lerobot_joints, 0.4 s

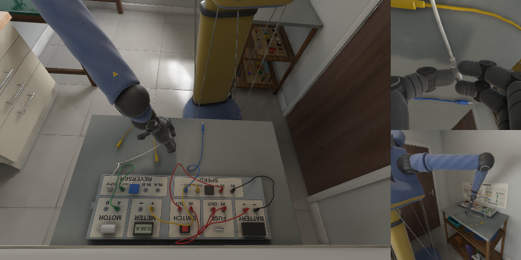R joints 84 66 -122 102 -52 12 -60, 556 -442 44, -18 33 -93, -98 -10 15, 1, tips 0 -13 159, 15 12 160, -15 10 159. Torso joints 882. Base. Camera 961 -482 793, -49 17 -86, 21 97 8
{"j1.pos": 84.1, "j2.pos": 65.8, "j3.pos": -122.1, "j4.pos": 102.3, "j5.pos": -51.6, "j6.pos": 11.6, "j7.pos": -60.4, "grip.pos": 1, "thumb_x.pos": 0.0, "thumb_y.pos": -12.7, "thumb_z.pos": 158.5, "index_x.pos": 15.2, "index_y.pos": 11.7, "index_z.pos": 159.9, "middle_x.pos": -15.2, "middle_y.pos": 10.0, "middle_z.pos": 159.3, "t1.pos": 882.1, "forward.pos": 0.0, "left.pos": 0.0, "turn_left.pos": 0.0}

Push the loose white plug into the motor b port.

{"j1.pos": 83.7, "j2.pos": 64.9, "j3.pos": -122.7, "j4.pos": 102.3, "j5.pos": -51.1, "j6.pos": 9.9, "j7.pos": -64.6, "grip.pos": 0, "thumb_x.pos": 0.0, "thumb_y.pos": -6.1, "thumb_z.pos": 154.3, "index_x.pos": 15.2, "index_y.pos": 3.3, "index_z.pos": 155.8, "middle_x.pos": -15.2, "middle_y.pos": 8.6, "middle_z.pos": 158.8, "t1.pos": 882.1, "forward.pos": 0.0, "left.pos": 0.0, "turn_left.pos": 0.0}
